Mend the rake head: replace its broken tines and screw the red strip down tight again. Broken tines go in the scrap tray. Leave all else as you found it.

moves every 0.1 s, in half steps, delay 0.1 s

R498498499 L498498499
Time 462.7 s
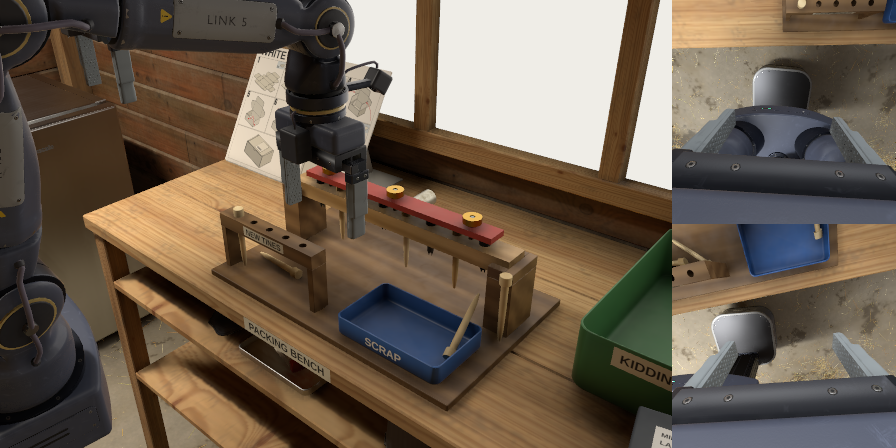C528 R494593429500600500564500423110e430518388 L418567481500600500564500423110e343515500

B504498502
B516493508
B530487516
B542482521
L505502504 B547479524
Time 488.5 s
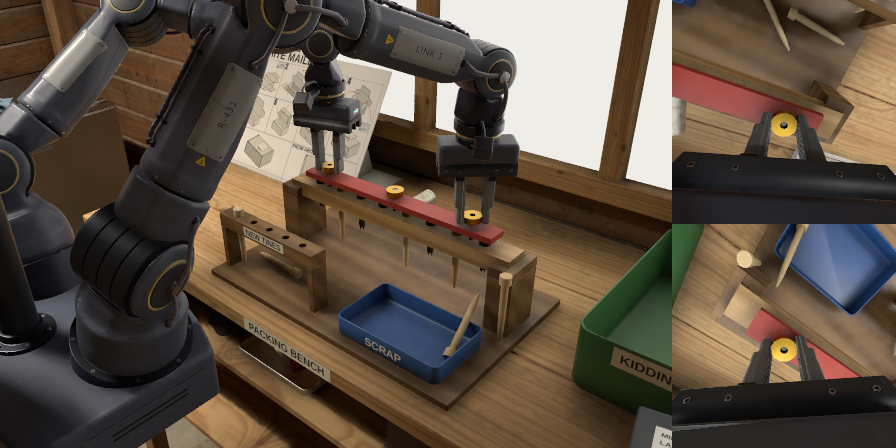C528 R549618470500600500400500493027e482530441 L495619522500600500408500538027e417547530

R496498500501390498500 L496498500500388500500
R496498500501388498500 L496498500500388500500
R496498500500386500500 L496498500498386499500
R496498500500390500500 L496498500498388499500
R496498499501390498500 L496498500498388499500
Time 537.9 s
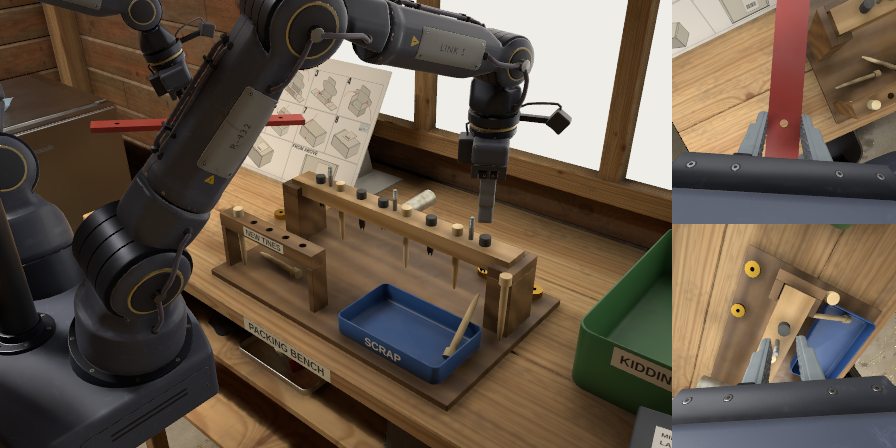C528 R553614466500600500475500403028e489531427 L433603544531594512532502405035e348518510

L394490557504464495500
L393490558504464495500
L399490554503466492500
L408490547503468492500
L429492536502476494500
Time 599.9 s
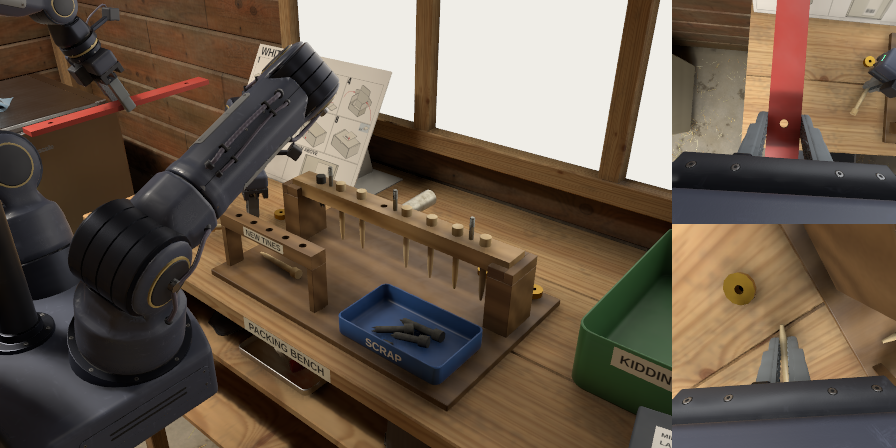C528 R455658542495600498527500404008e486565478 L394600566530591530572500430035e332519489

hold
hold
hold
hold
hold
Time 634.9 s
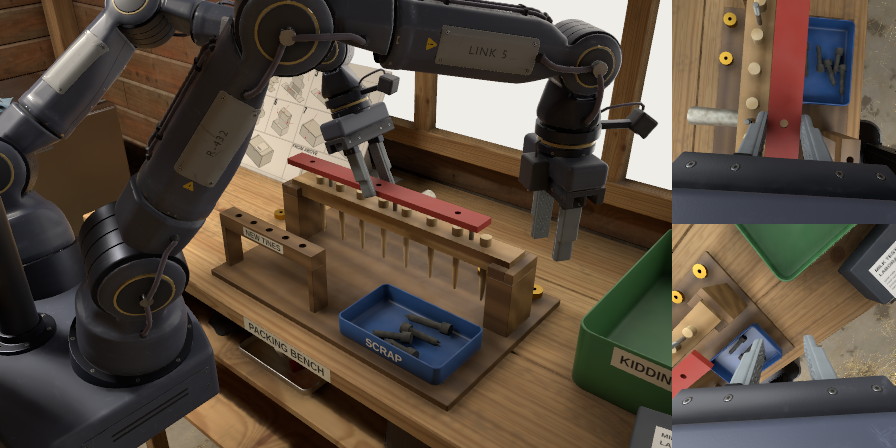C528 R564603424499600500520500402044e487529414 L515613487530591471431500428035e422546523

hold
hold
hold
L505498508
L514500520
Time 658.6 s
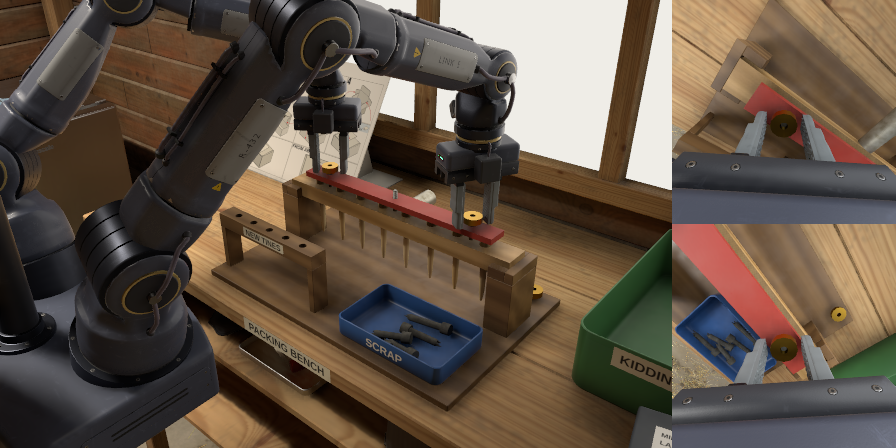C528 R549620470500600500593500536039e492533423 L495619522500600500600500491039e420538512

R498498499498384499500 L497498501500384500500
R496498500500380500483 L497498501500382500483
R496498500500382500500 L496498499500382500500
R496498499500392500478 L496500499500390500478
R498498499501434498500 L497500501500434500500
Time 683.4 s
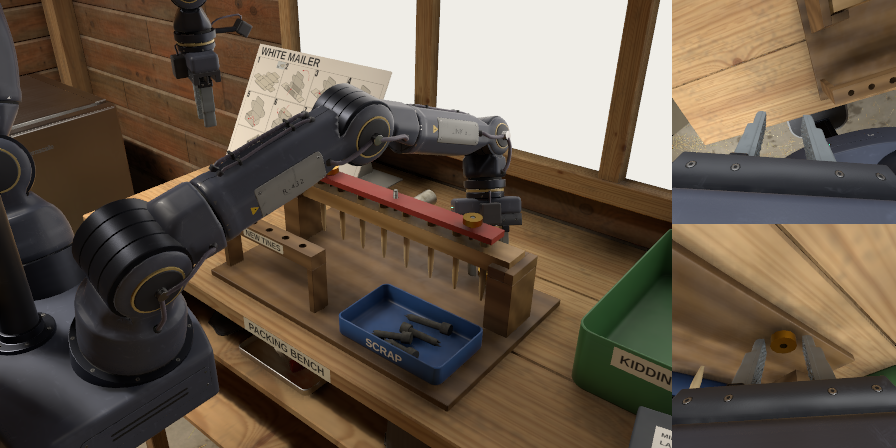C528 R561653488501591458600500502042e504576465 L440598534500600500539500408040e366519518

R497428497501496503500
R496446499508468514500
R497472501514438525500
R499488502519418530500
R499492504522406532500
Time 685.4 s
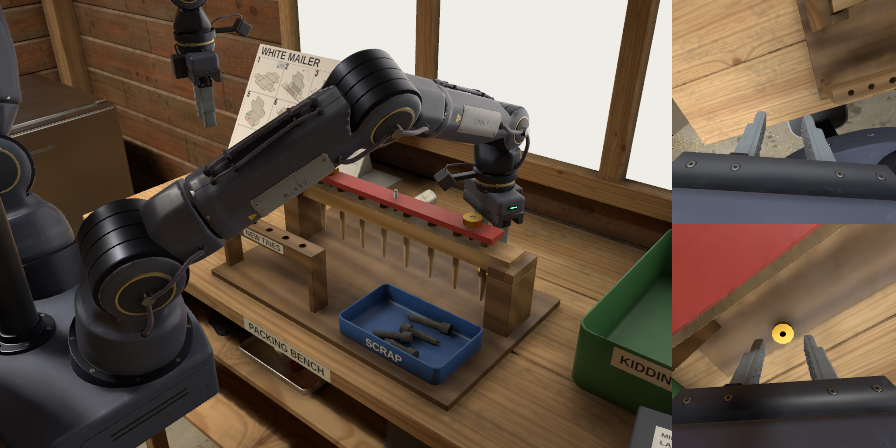C528 R561647489500600500468500595045e510558437 L440598534500600500539500408040e366519518

R499542497
R499536497
R498524499
R496512499
hold
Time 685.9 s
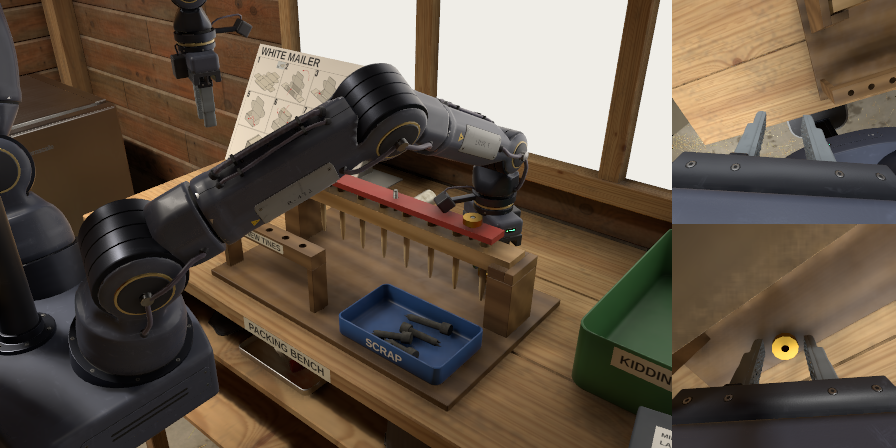C528 R561656489500600500468500595045e512563438 L440598534500600500539500408040e366519518

hold
R497498501500500500474
hold
R498498499
hold
hold
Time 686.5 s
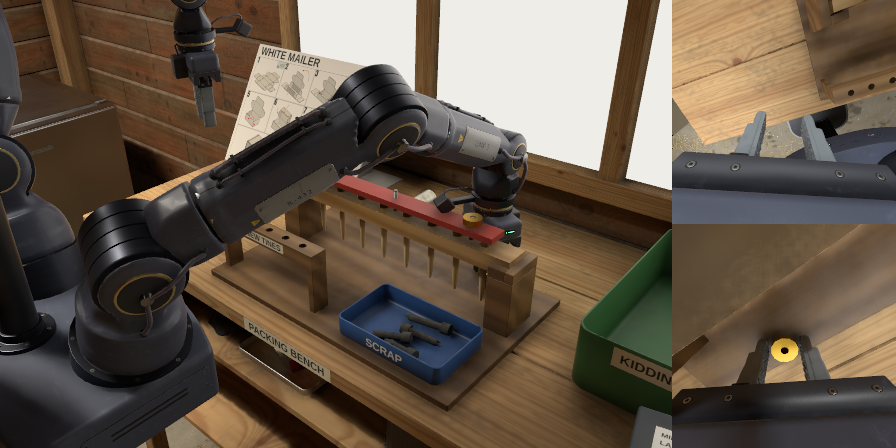C528 R561656489500600500468500595029e512563438 L440598534500600500539500408040e366519518

hold
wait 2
R498482499
R497462501
R493432502
R484408503
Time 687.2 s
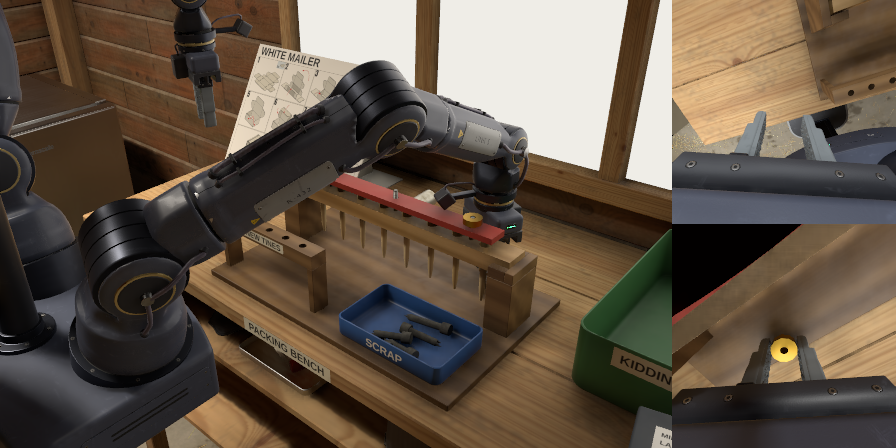C528 R561651489500600500468500595029e510559437 L440598534500600500539500408040e366519518

R466396505500498500500
R450394507500496500500
R432404511500492500500
R418414514499488502500
R409422515497486501500
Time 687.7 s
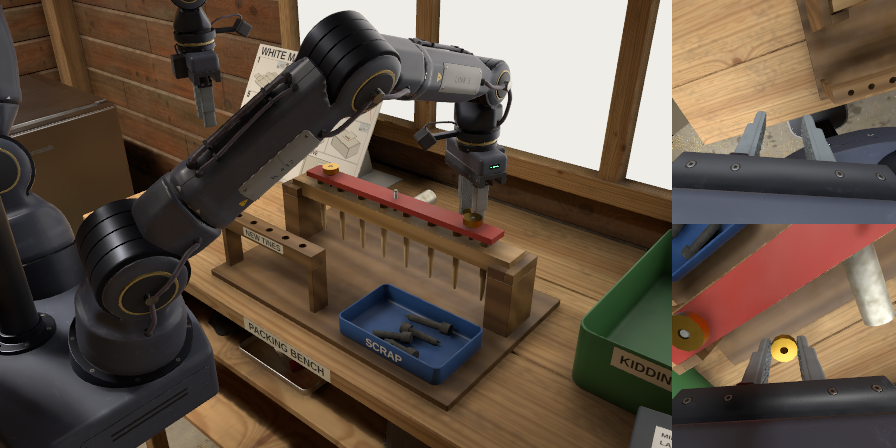C528 R551626491501600501465500594029e502545433 L440598534500600500539500408040e366519518

R407428515498488499500
R409432515500490500500
R416438514499490502500
R439454509499492502500
R464472506
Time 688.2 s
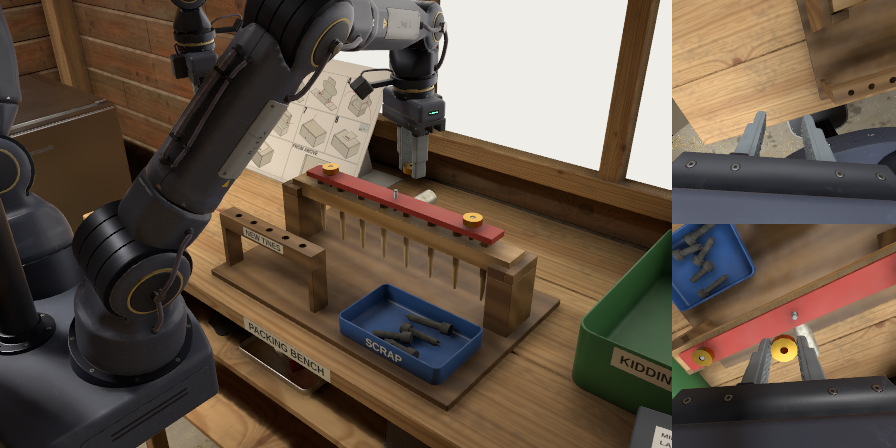C528 R527607495501600500455501589029e489531428 L440598534500600500539500408040e366519518

R482486502500498500500
hold
hold
hold
hold
R500516500
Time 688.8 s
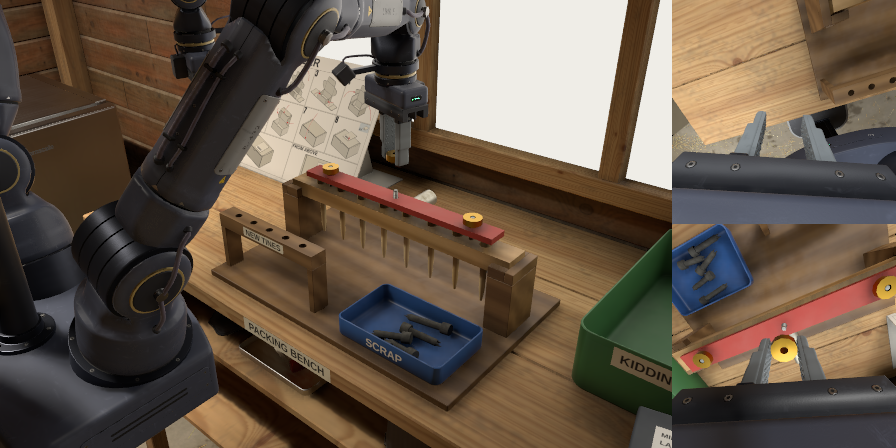C528 R522603496500600499453501588029e487530427 L440598534500600500539500408040e366519518

R501534498
R499550497
R499552497
R499542497
R498524499
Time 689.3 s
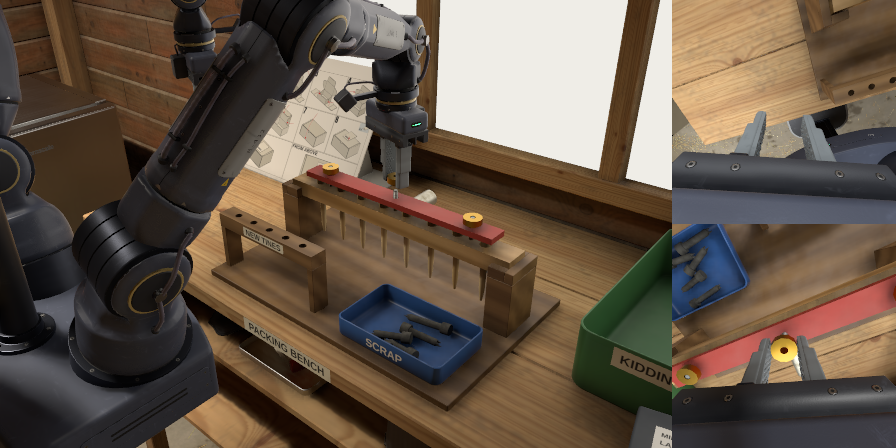C528 R522615496500600499453501588029e490532429 L440598534500600500539500408040e366519518

R498508499
hold
R498498499
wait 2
R498502499
R498506499
R498508499
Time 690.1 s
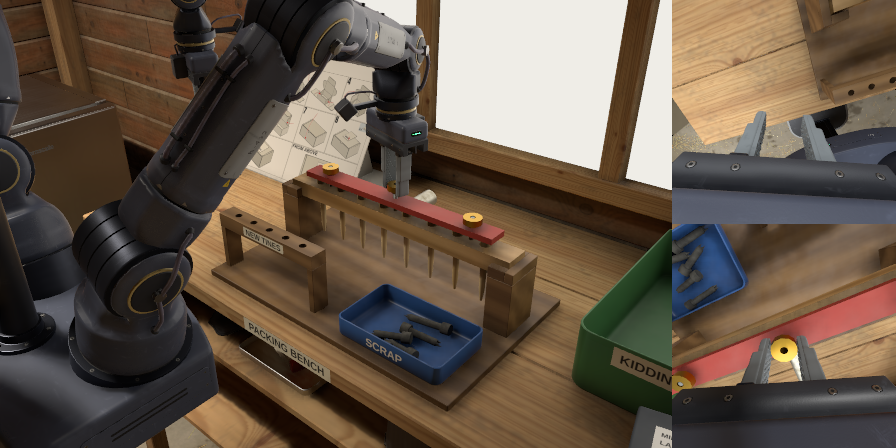C528 R522618496500600499453501588029e491533429 L440598534500600500539500408040e366519518

R498506499500508500500
R498502499502548501500
R498502499500592500500
R498502499499614502500
R498502499499618502500
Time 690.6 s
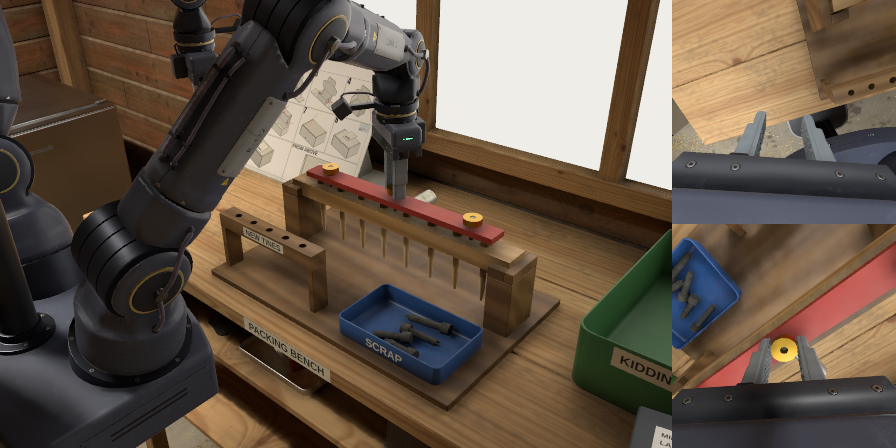C528 R522618496500600500486500599028e489532431 L440598534500600500539500408040e366519518

R498502499500616500500
R499502497500618500500
R499502497499618502500
R499502497499616502500
R499502497499620502500
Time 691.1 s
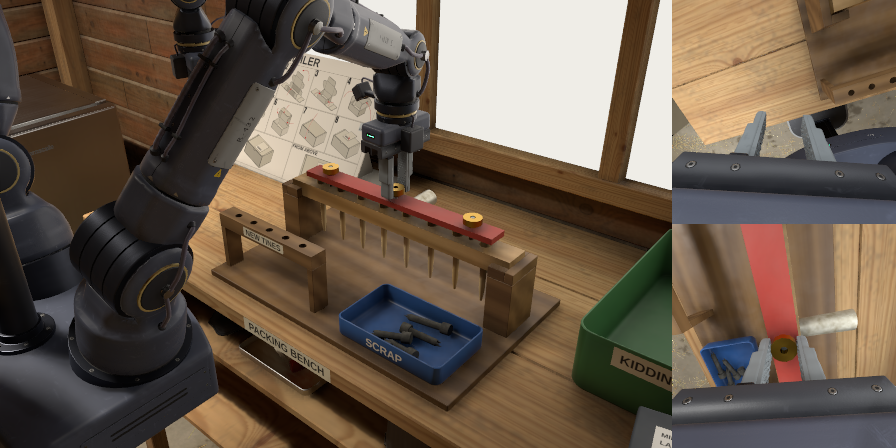C528 R522619496500600500582500558028e485529434 L440598534500600500539500408040e366519518

R499502497499620502500
R499502497499616502500
R499502497499616502500
R499502497499618502500
R499502497501618503500
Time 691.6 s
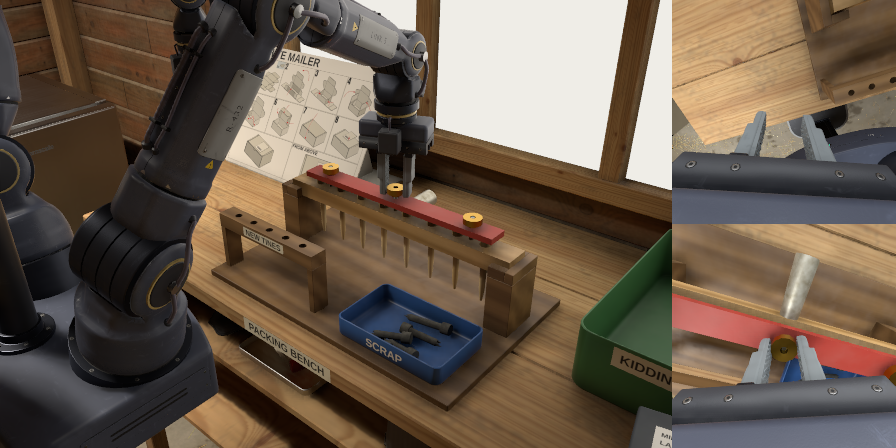C528 R522619496500600500588500452028e480527438 L440598534500600500539500408040e366519518

R499502497501616503500
R499502497501616503500
R499502497501620503500
R499502497500616500500
R499502497500616500500
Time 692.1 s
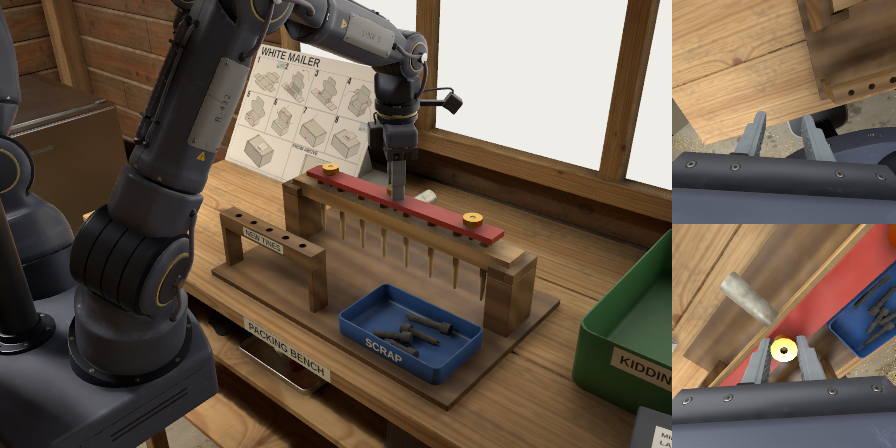C528 R523619496500600501496501400028e475526443 L440598534500600500539500408040e366519518

R499502497500616500500e473500533
R499502497500620500500
R499502497500616500500
R499502497499618502500
R499502497499616502511
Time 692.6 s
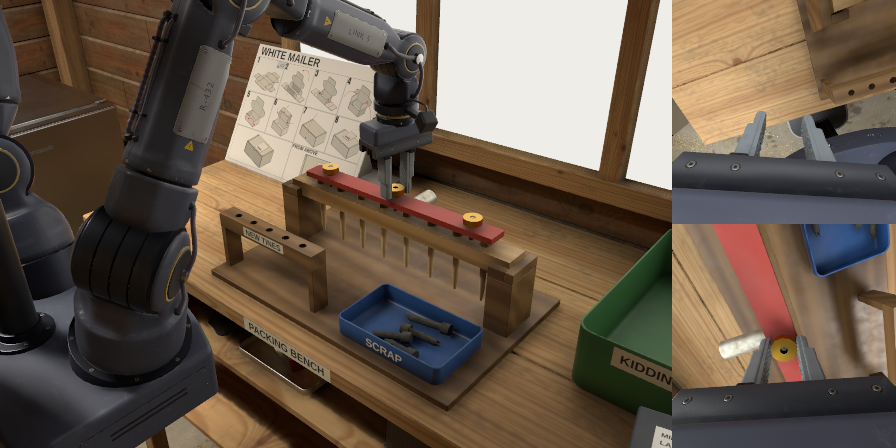C528 R522619496501600501409501458028e467526451 L440598534500600500539500408040e366519518

R499502497499618502500
R499502497500608500500
R501502498500568500500
R501502498500516500500
R500500500500454500500
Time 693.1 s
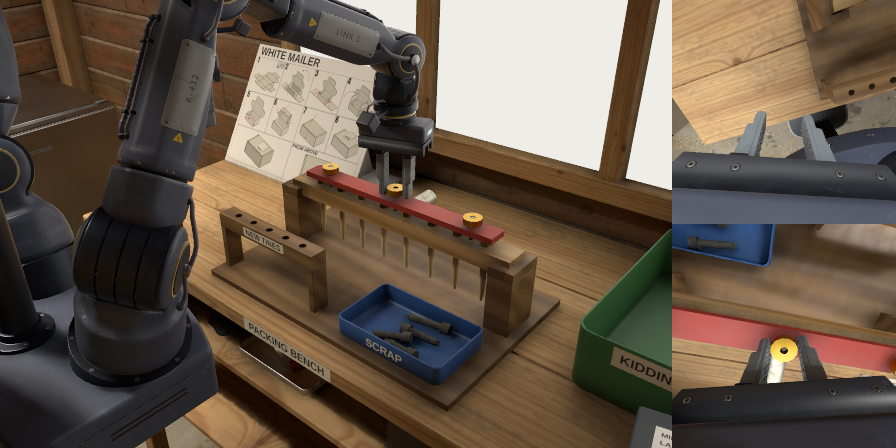C528 R523619496500600500413500549039e461528459 L440598534500600500539500408040e366519518

R498498499500406500500
R499498497500386500500
R499498497500384500500
R498498499501380498500
R498498499503380499500
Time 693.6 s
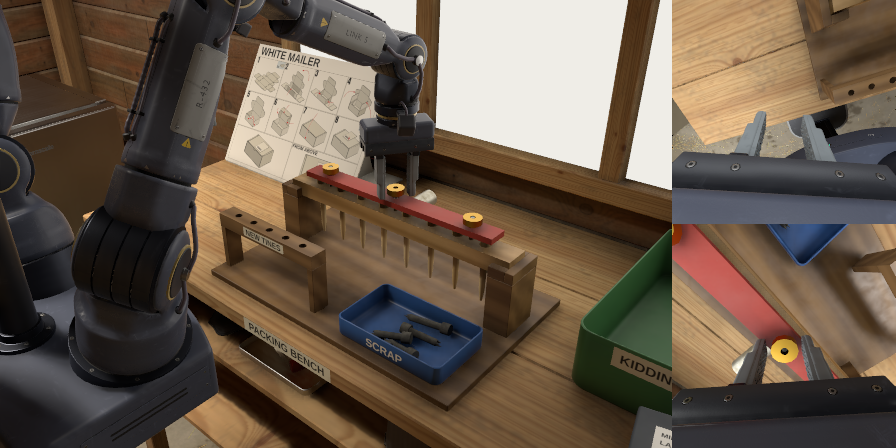C528 R523619496500600500404500472039e467526452 L440598534500600500539500408040e366519518

R499498497500382500500
R499498497500382500500
R498500499500384500500
R498498499501382498500
R498498499501382498500
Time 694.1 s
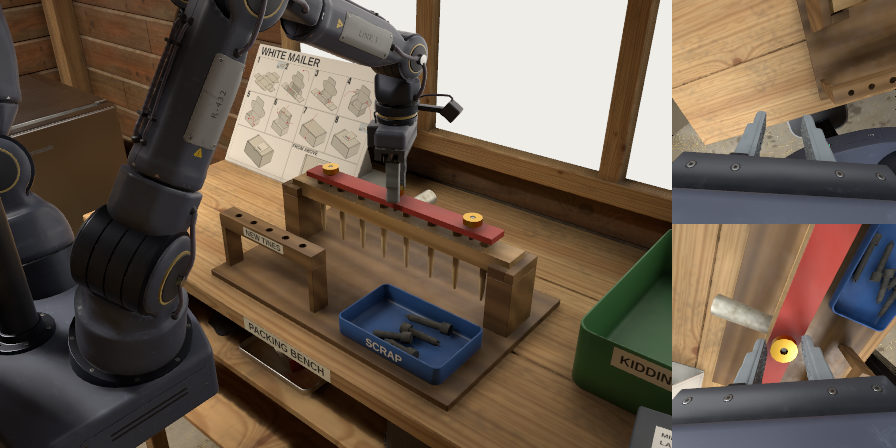C528 R523619496500600501483501401039e474526445 L440598534500600500539500408040e366519518

R496498499500380500500
R499500497500382500500
R499500497500380500500
R498498499500384500500
R498498499500382500500
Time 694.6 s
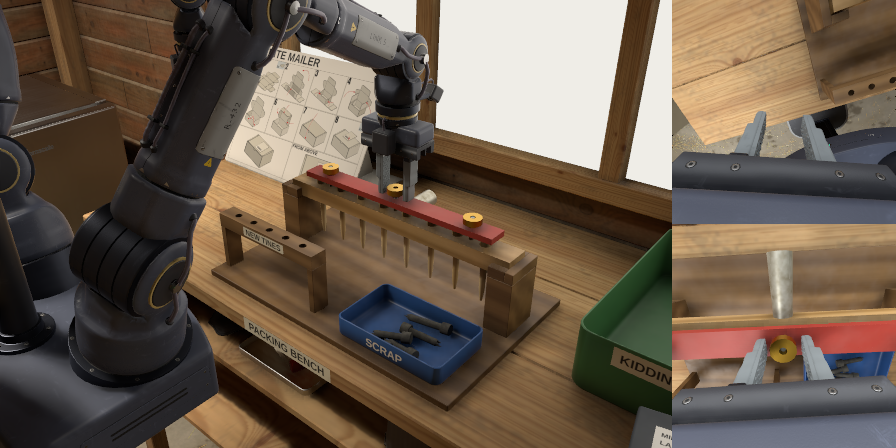C528 R523619496499600500582501442039e480527439 L440598534500600500539500408040e366519518

R499500497501382498500
R497500497501382498500
R496498499500382500500
R498498499500382500500
R500498500500384500500
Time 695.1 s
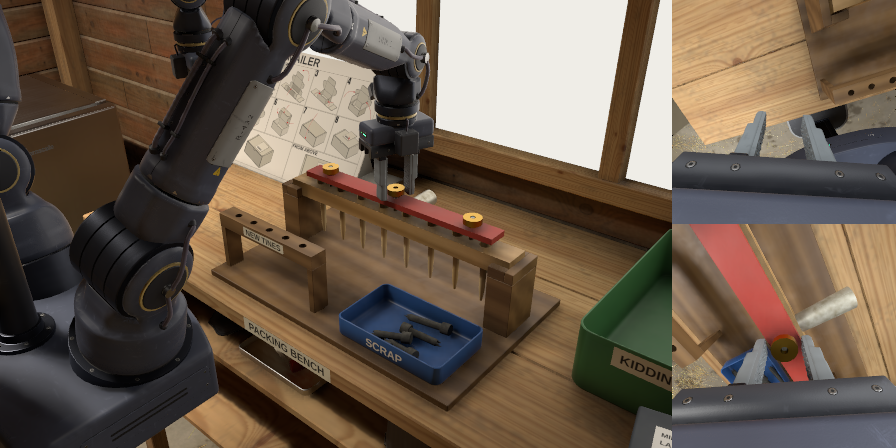C528 R522619496499600500587501549039e485530434 L440598534500600500539500408040e366519518

R498498499500384500500
R498500499503382499500
R499500497503382499483
R499498497501380498500
R498498499500390500478
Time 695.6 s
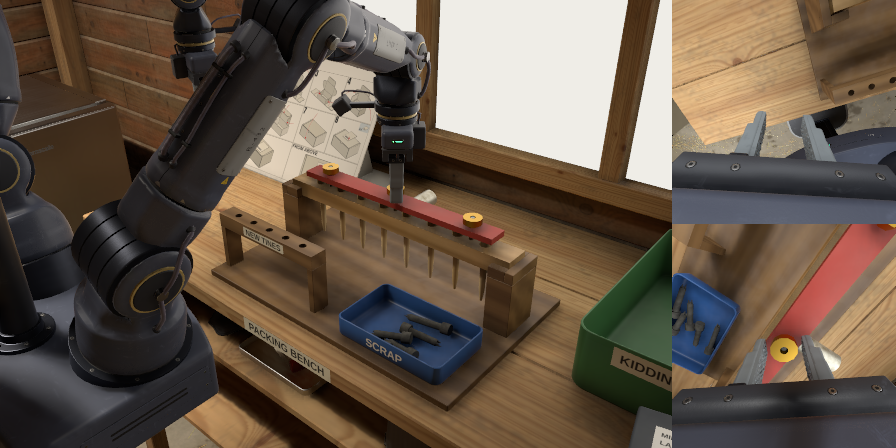C528 R523619496500600500494500600039e490532430 L440598534500600500539500408040e366519518

R498498499500434500500
R498498499500478500500
hold
hold
hold
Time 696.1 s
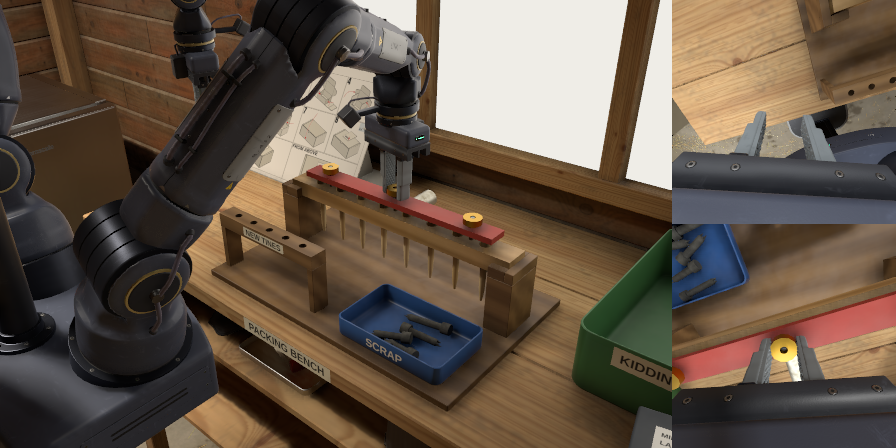C528 R523619496500600500445500583027e492534429 L440598534500600500539500408040e366519518

R499498497500550500500
R499498497500600500500
R499498497500616500500
R498498499500618500500
R498498499499616502500
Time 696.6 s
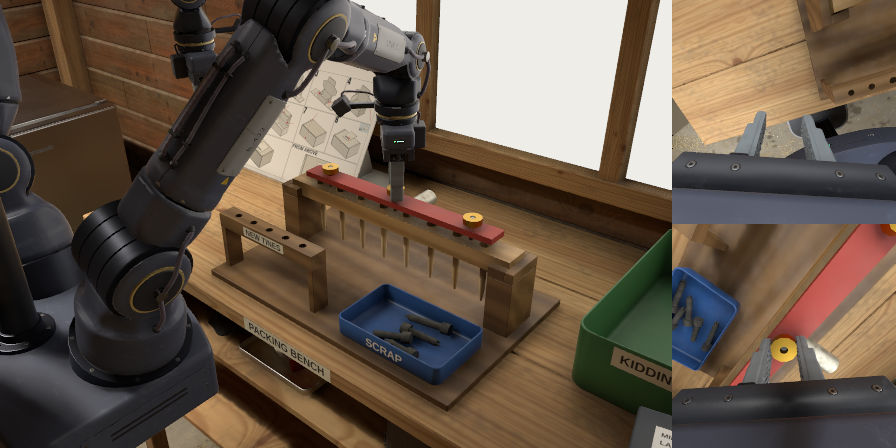C528 R523619496500600500511500599027e490532430 L440598534500600500539500408040e366519518

R498498499499618502500
R498498499499618502500e478490520
R498500499500618500500
R498500499500618500500
R498500499499616502500
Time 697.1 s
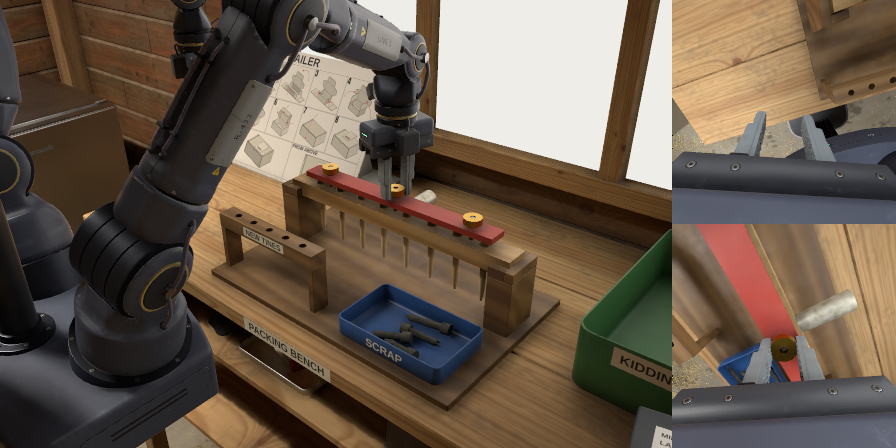C528 R522619496500600500594500533027e484529435 L440598534500600500539500408040e366519518

R498500499499618502500
R498500499501618503500
R498500499502618501500
R500500500502616501500
R500500500501616503500
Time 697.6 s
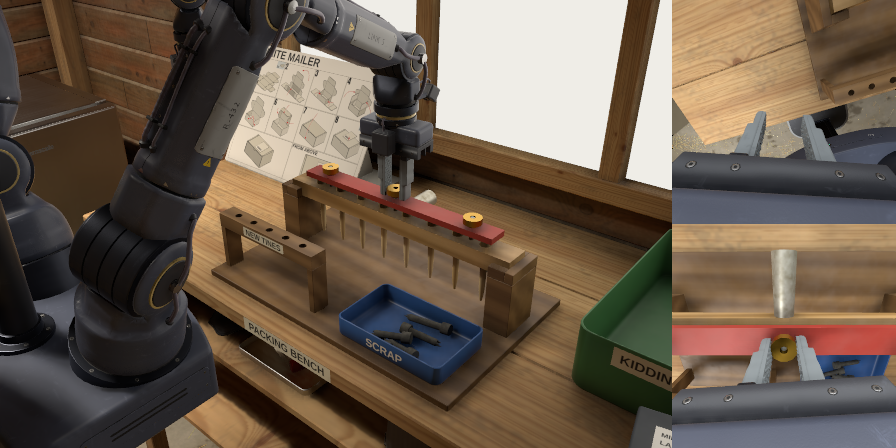C528 R522619496500600500571500429027e479527439 L440598534500600500539500408040e366519518

R500500500501616503500
R500500500502616501500
R501500498502620501500
R501500498502618501500
R501500498502620501500
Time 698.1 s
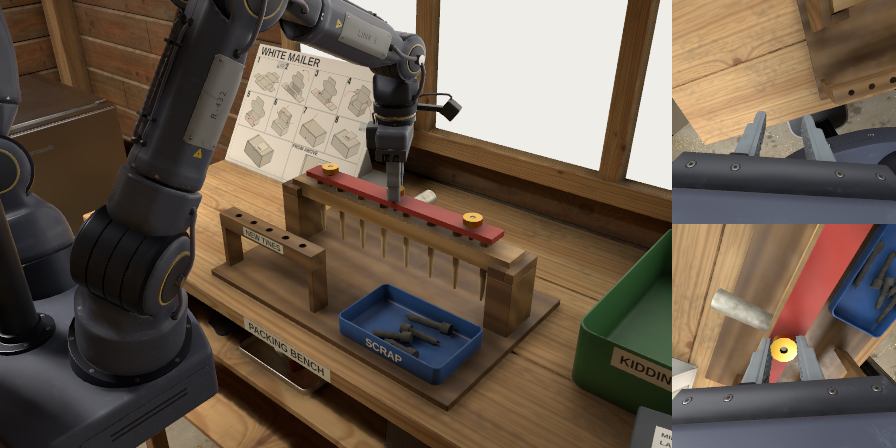C528 R522619496500600500468500405027e473526445 L440598534500600500539500408040e366519518

R501500498502618501500
R501500498502620501500
R501500498502618501500
R501500498500616500512
R501500498500618500500
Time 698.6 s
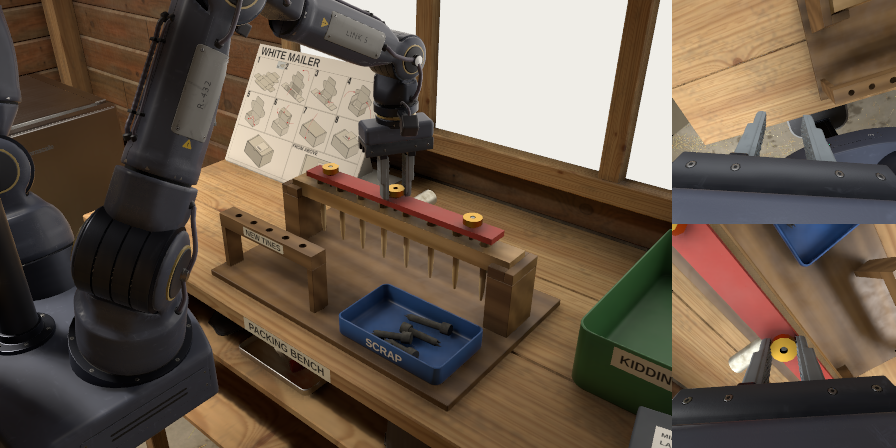C528 R522619496500600500401500488027e467526452 L440598534500600500539500408040e366519518

R499500497500608500500
R499500497500568500500
R499498497500514500500
R499498497500454500500
R499498497500406500500
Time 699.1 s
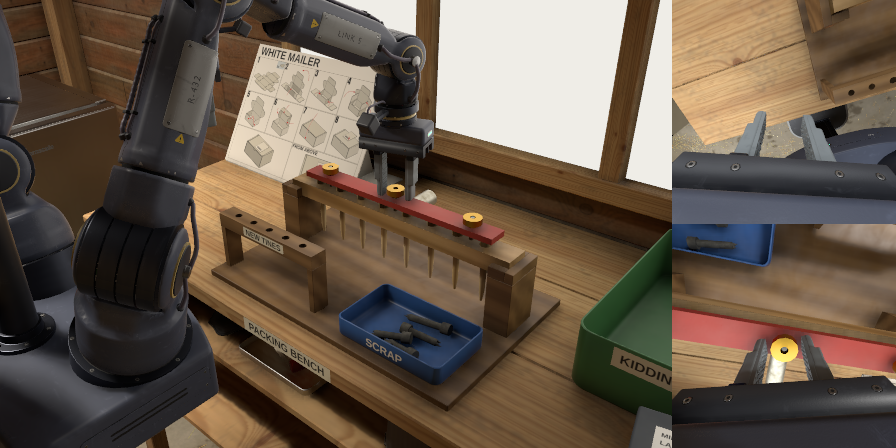C528 R523619496501600500410501543039e462528458 L440598534500600500539500408040e366519518

R498498499500384500500
R498498499500382500500
R498500499502384501500
R499500497502382501500
R499498497501380498500
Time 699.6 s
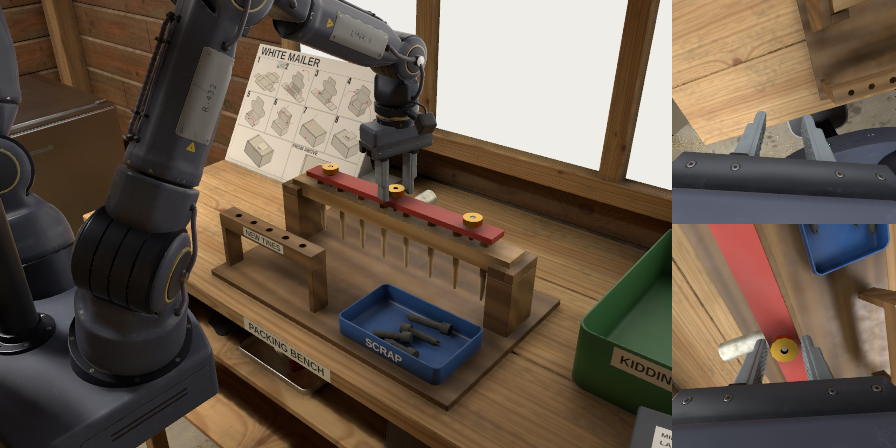C528 R522620496500600501419500441039e469526450 L440598534500600500539500408040e366519518

R498498499501382498500
R498498499500382500500
R499498497500384500500
R499498497500382500500
R498498499501382498500
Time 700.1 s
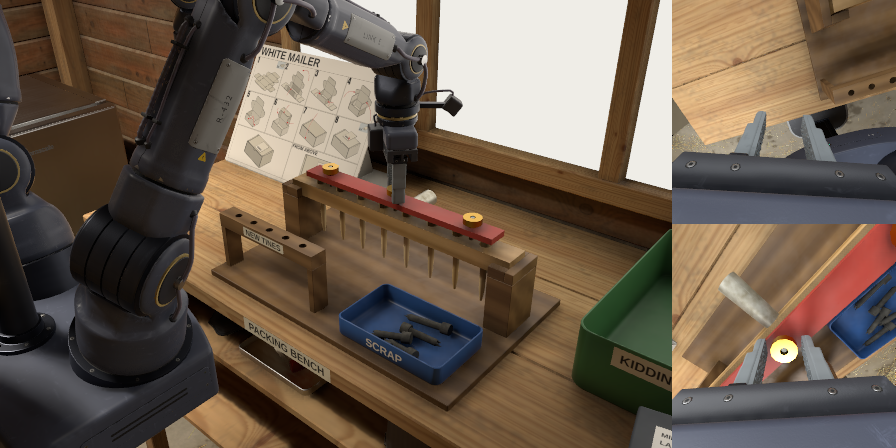C528 R522620496499600501518501402039e476526443 L440598534500600500539500408040e366519518

R498498499501382498500
R496500499500384500500
R498500499500382500500
R499498497500380500500
R499498497500382500500
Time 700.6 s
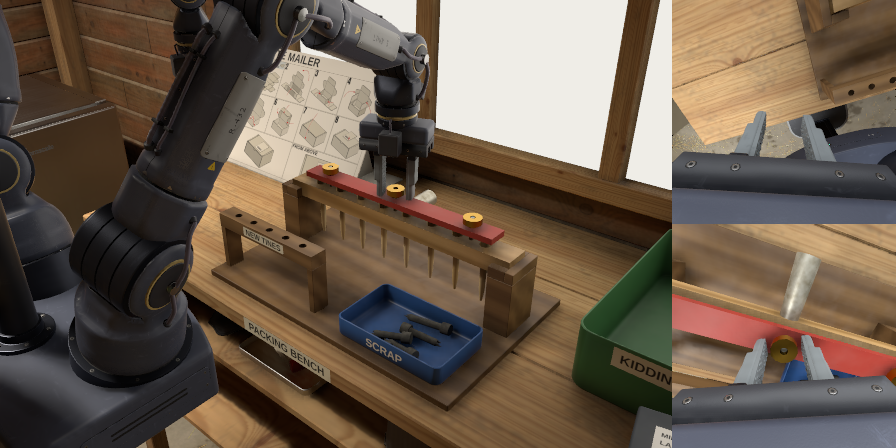C528 R522619496499600500599501485039e482528437 L440598534500600500539500408040e366519518

R499498497501382498500
R498500499501380498500e514506490
R498500499500384500500
R498498499500384500500
R499498497501380498500
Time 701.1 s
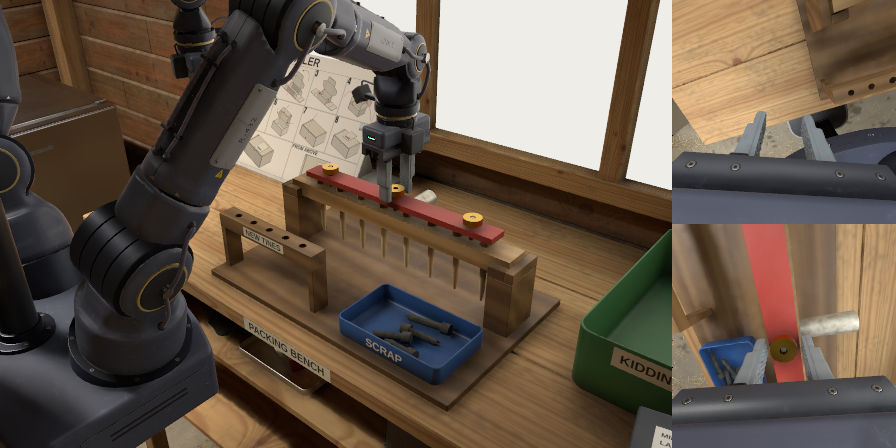C528 R523620496499600499566501575039e486530434 L440598534500600500539500408040e366519518

R499498497501382498500
R498500499500384500483
R498500499500384500500
R498498499500392500478
R498498499500432500500
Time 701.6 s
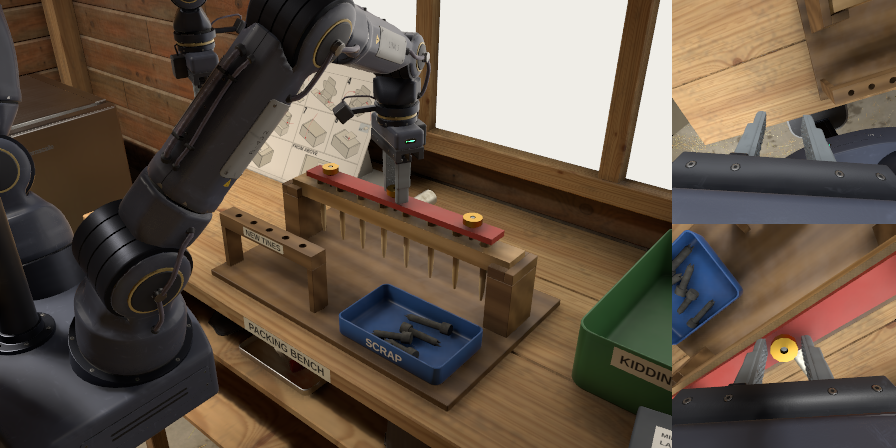C528 R523620496500600499461501592039e491533430 L440598534500600500539500408040e366519518

hold
hold
hold
hold
R499498497500550500500
R499500497500600500500
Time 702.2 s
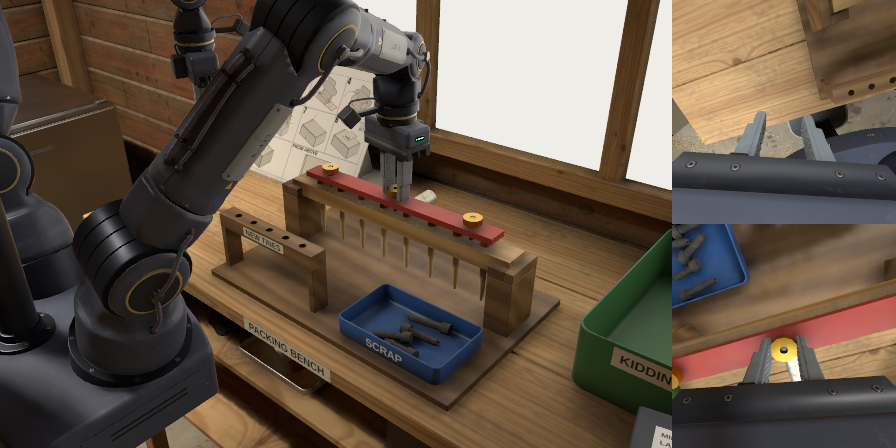C528 R523620496500600499448501586027e492534429 L440598534500600500539500408040e366519518

R499500497500614500500
R498500499500618500500
R498500499500620500500
R498500499500620500500
R498500499500620500500
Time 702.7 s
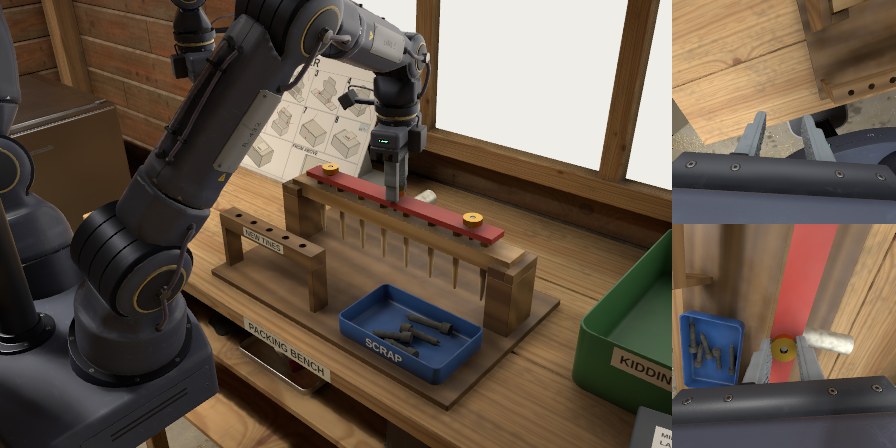C528 R523620496500600500553500585027e488531432 L440598534500600500539500408040e366519518

R498500499500618500500
R498500499499618502500
R498500499501618503500
R498500499502620501500
R498500499500618500500
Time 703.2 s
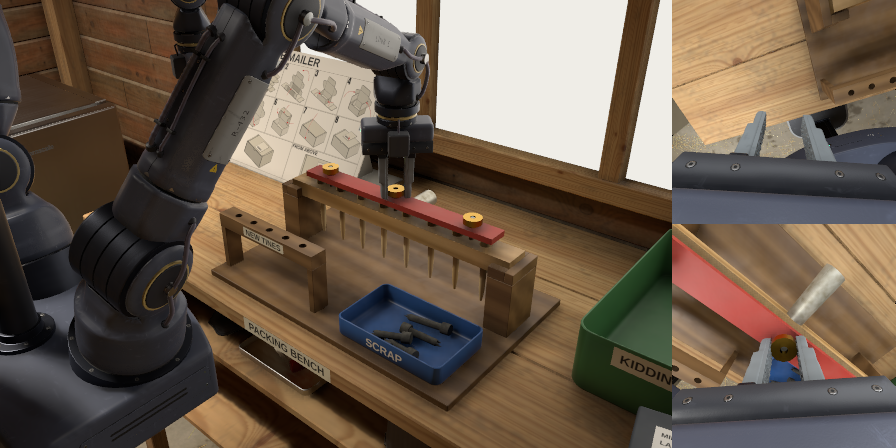C528 R522620496500600500599500490027e483528436 L440598534500600500539500408040e366519518

R500500500499618502500
R500500500501618503500
R500500500502618501500
R500500500502616501500
R500500500502620501500
